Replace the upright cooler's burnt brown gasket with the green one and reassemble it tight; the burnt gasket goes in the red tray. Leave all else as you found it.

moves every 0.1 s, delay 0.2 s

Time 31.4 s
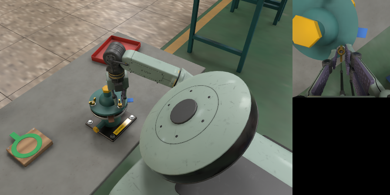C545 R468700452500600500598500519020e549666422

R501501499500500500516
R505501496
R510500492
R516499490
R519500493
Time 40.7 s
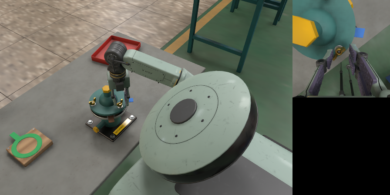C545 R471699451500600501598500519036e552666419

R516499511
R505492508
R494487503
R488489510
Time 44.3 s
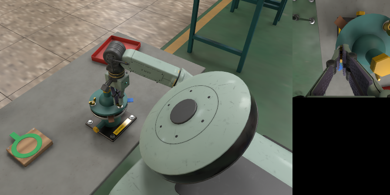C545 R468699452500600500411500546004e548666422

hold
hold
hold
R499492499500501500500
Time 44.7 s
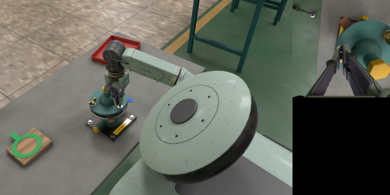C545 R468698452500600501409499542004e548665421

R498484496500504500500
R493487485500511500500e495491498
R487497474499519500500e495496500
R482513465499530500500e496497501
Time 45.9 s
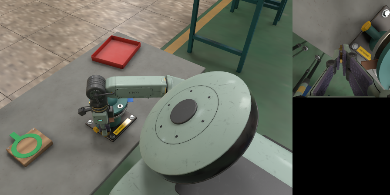C545 R452720421501600500515500599004e542666426

R493533486500524501500e491505506
R496522492500514500500
R498516496500508500500
R499511498
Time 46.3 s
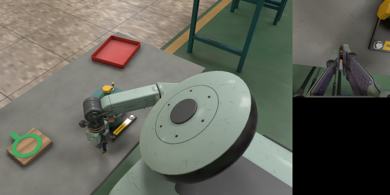C545 R449736414500600500551500586004e537669429

R500508499
R500504500
hold
hold
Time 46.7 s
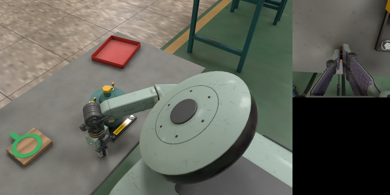C545 R448739414500600500553500585004e537669430

R500501500500500500514
hold
hold
hold
hold
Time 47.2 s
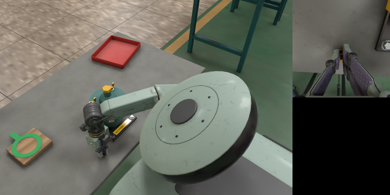C545 R448739414500600500553500584013e537670430

hold
R500493501500501500500
R500482502e502499499
R498469507500509500500e501503501
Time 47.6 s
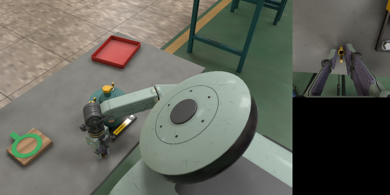C545 R448739414500600500554500584020e537669429

R496458516500523500500e499492497
R493452525500535500500e495488497
R492450530500544500500e492483496
R492452533500549500500e489485498
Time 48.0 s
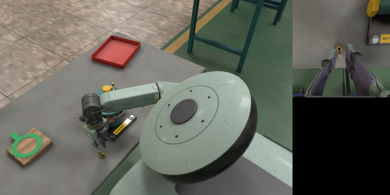C545 R447724419500600500572500570020e537667428

R492455534500550500500e487481496
R490459538500551500500e483485499
R488464545500551500500e478486501
R488473546500544500500e477485499
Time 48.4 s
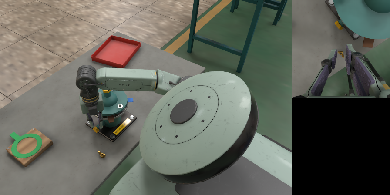C545 R444703434500600500600500504020e531660427

R489479543501535500500e477487499
R492492533502524500500e482502506
R494509522501514500500e490513510
R497520511501505500500e498514508
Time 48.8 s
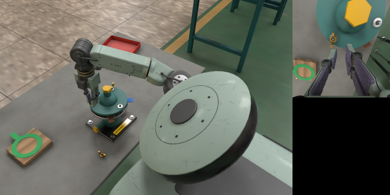C545 R439692452500600499585500447020e522656428

R499520503501501500500
R500513500
R500506500
R500502500500500500480
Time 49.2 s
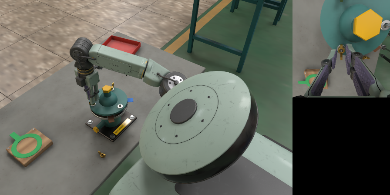C545 R438699456500600500580500440020e522661431

R500501500
hold
hold
hold
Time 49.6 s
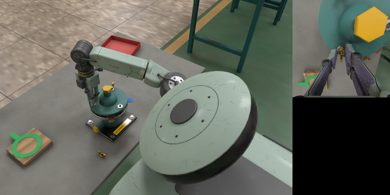C545 R438700456500600500580500440013e522661431

hold
hold
hold
hold
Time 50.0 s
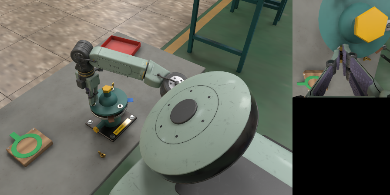C545 R438700456500600500580500440004e522661431

hold
R500500500500478500500
R500500500500455500500
R500500500500446499500
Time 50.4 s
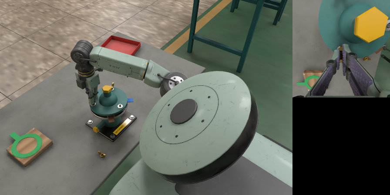C545 R438700456500600500582500443004e522662431

R500500500500446500500
R500500500500447500500e499507503
R500500500500446500500e499502501
R500500500500446500500
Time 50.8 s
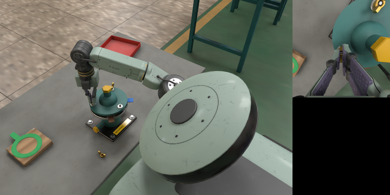C545 R438700456500600500596500528004e521667434

R500500500500447499500e500500500
R501500500500447499500e500498499
R501500500500447500500e501497499
R501500500500447500500e501498499
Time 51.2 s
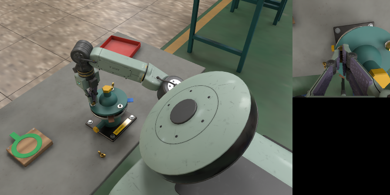C545 R438700456500600500554500584004e521668434

R501500500500447499500
R501500500500446499500e499499500
R501500500500450500500
R501500501500469500500e500500500
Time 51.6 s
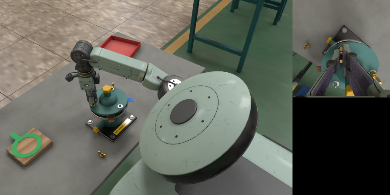C545 R438700456500600500477500597004e521668434

R501500501500489499514
hold
hold
hold
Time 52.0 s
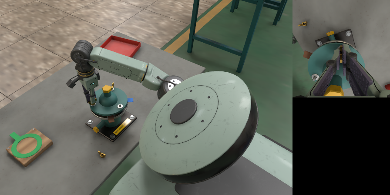C545 R438700456500600500442500582006e521668434

hold
hold
R500500501500500500516
R502500506
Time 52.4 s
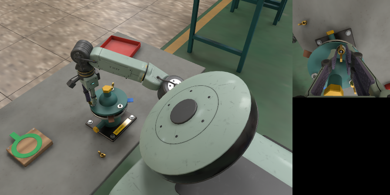C545 R438700456500600500443500582020e521668434

R503500512
R502500518
R499500521
R491500516
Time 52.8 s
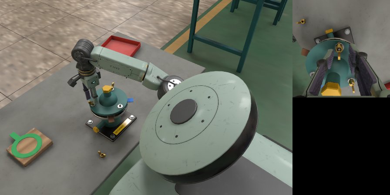C545 R439700460500600500443500582036e520668434

R484499510
R490493500
R500487493
R497488485
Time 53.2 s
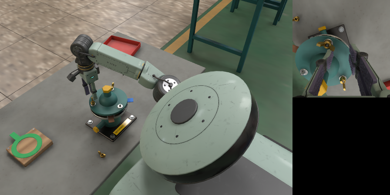C545 R435699465500600500443501582036e514668435

R487496480
R487507484
R495513490
R508510493
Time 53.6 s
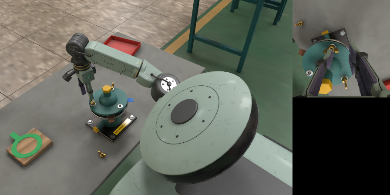C545 R432696459500600500443500582036e513666435

R516505494
R517501502
R516500512
R510500520
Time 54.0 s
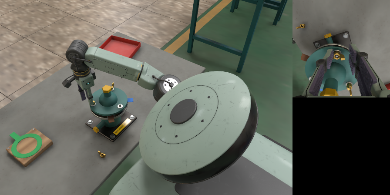C545 R436700456500600500443500582036e519668434

R502500523
R491500518
R484499511
R490492501
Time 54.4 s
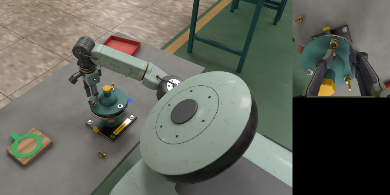C545 R439700464500600500443500582036e517669435

R500486493
R496489485
R486497480
R487507484
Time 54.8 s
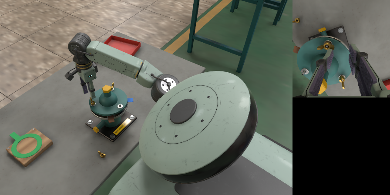C545 R436696464500600500443500582036e515666435

R496513490
R508510493
R516504495
R518501502
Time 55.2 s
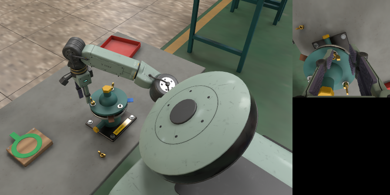C545 R432699457500600500443500582036e515667435

R516500511
R510500520
R502500524
R491500518
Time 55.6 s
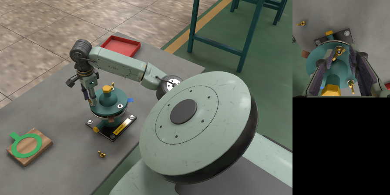C545 R439700459500600500443500582036e520668434

R484499510
R490492500
R500487493
R496489485
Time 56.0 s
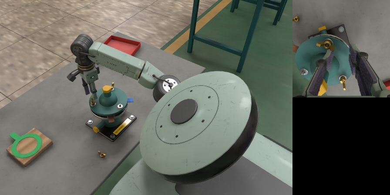C545 R435699465500600500443501582036e514668435

R486497480
R487507484
R496512490
R508510493
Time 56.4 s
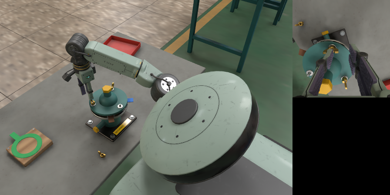C545 R432697458500600500442500582036e513666435

R516505495
R518501502
R516500511
R510499520
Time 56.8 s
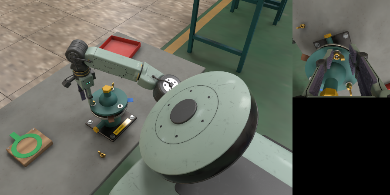C545 R436700456500600500443500582036e519668434

R504499523
R500500515
hold
hold
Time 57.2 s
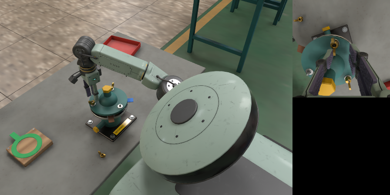C545 R439700464500600500443500582036e519669435

hold
R490501504
R484499505
R490493500
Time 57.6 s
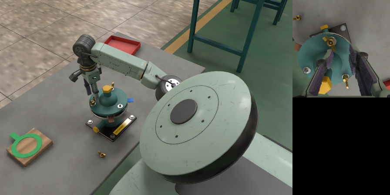C545 R439700465500600500443500582036e517669435

R499487493
R496488484
R486497480
R487507484
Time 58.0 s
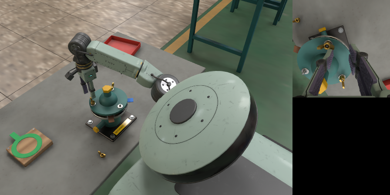C545 R435696462500600500443500582036e515666434

R496513490
R508510493
R516504495
R518500503
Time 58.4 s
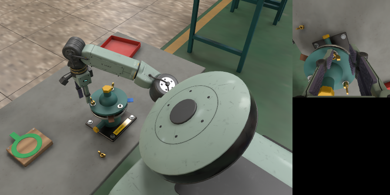C545 R433699457500600500443500582036e515667435

R516500512
R510500520
R502500523
R491500517
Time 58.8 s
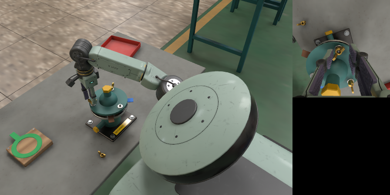C545 R439700460500600500443500582036e520668434

R484499510
R490493500
R499487493
R496488485
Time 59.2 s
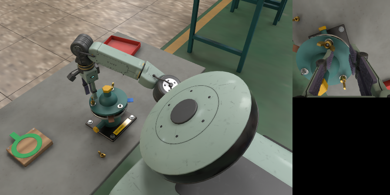C545 R435699465500600500443501582036e514668435

R486496480
R487507484
R496513490
R508510493
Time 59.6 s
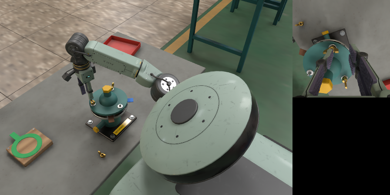C545 R432696459500600500443500582036e513666435

R516504495
R518501502
R516500511
R510500520
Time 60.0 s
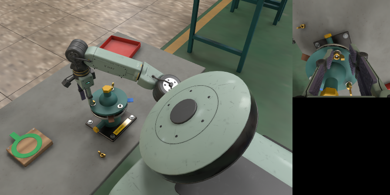C545 R436699456500600500443500582036e519668434

R502500524
R491500518
R484499511
R490493500
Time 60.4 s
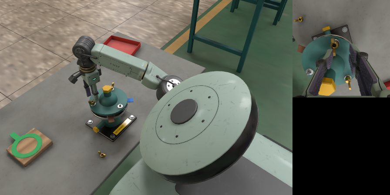C545 R438699465500600500443500582036e517669435

R499487492
R496488485
R487496480
R487507484
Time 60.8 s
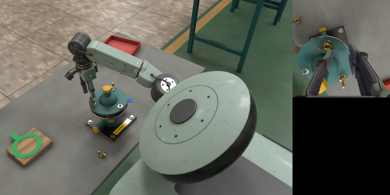C545 R436696464500600500443500582036e515666435

R496513490
R508510493
R516505495
R518501502
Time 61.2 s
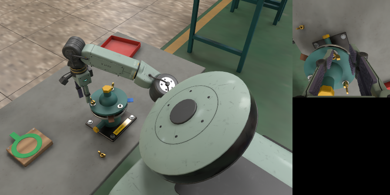C545 R432699457500600500443500582036e515667435

R516500511
R510499520
R502499523
R490500517
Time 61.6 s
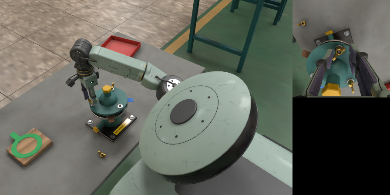C545 R439699461500600500443500582036e520668434

R484499510
R490493501
R500487493
R496489485
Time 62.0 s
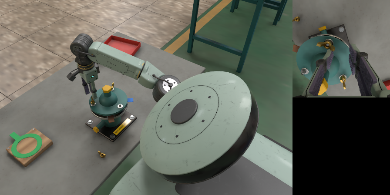C545 R435699466500600500443501582036e514668435

R486497480
R487507484
R496512490
R508510493
